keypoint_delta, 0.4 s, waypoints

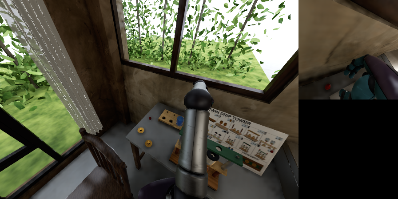R 460 560 630, 0 100 0, 99 0 12, 34, tips 15 22 124, 24 71 125, 6 72 125, -10 40 66, -22 39 59. Base. Camera 1529, 0 62 79, 100 0 0

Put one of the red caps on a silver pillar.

R508634503505499502496499498t500499500i500500500m500500500r500500500l500499500 B500500500
